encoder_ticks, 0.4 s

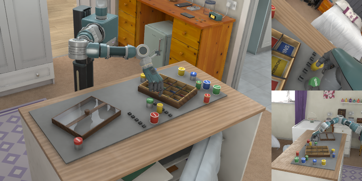R joints 118 65 -117 106 -114 69 -111, 578 -302 1040, 2 -1 -100, 91 -40 3, 35, tips 15 12 124, 15 80 125, 6 44 74, -10 40 66, -21 39 59. Torso joints 678. Base. Camera 1087 -1645 1913, -36 78 -52, 90 44 4
3393,2793,718,3251,746,2829,788,35,15,12,124,15,80,125,6,44,74,-10,40,66,-21,39,59,678,0,0,2048

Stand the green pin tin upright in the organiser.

3402,2837,712,3262,748,2850,785,27,15,16,124,15,75,125,6,44,74,-10,40,65,-21,39,59,678,0,0,2048
